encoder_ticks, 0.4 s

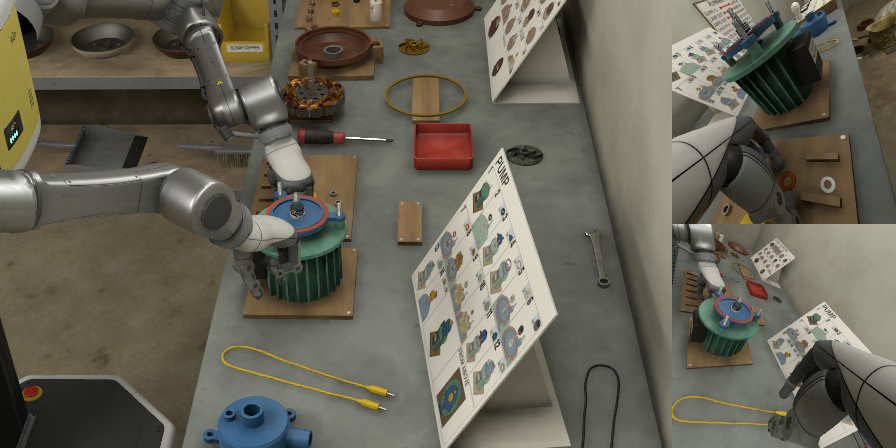R joints 94 91 -105 125 92 -30 6, 576 -326 226, 0 0 -100, 72 70 0, 13, tips 15 30 134, 16 71 135, 7 47 81, -11 43 72. L joints 43 57 -70 118 46 -43 21, 552 144 4, 0 0 -100, -56 83 0, 18, tips 16 -26 122, 17 -74 123, 7 -47 81, -11 -43 71. Torso joints 723. Base. Camera 782 -1569 1246, -7 80 -59, 100 5 -4
3116,3085,855,3466,3091,1707,2121,13,15,30,134,16,71,135,7,47,81,-11,43,72,2532,2693,1251,3387,2574,1559,2282,18,16,-26,122,17,-74,123,7,-47,81,-11,-43,71,723,0,0,2048

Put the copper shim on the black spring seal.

3116,3084,855,3466,3091,1707,2121,13,15,30,134,16,72,135,7,47,80,-11,43,72,2530,2694,1251,3387,2573,1560,2281,10,17,-32,122,18,-69,123,7,-47,81,-11,-43,71,722,0,0,2048
